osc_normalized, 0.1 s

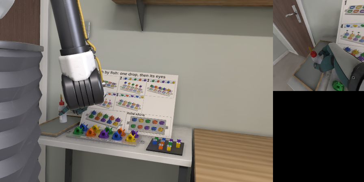R 471 -188 84, 22 73 -65, 97 -25 5, 13, tips 15 27 124, 15 67 126, 6 44 64, -10 41 57, -21 41 52. Base. Camera -623 -263 336, 97 -21 -13, -21 -98 6

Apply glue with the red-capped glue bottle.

[-0.032, -0.110, 0.026, -0.172, -0.015, 0.012, 1.00, 0.000, 0.000, 0.000, 0.000, 0.000, 0.000, 0.000, 0.006, -0.003, -0.006, 0.005, -0.007, 0.000, 0.000, 0.000, 0.000, 0.000, 0.000]
